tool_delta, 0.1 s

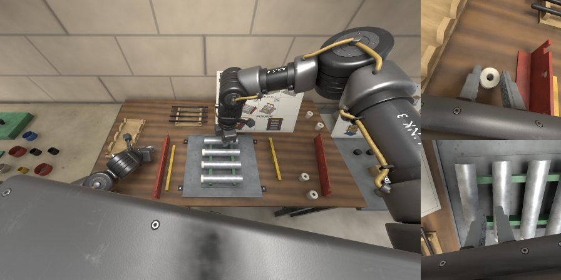R 62 549 345, 0 100 0, 19 0 -98, 16. L -297 623 352, 1 71 71, 100 0 -1, 31. Base. Head 10 57. Camera 662, 0 84 54, 100 0 0

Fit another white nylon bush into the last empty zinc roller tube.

R508498501500500502500 L507501494500499499470 B500500500
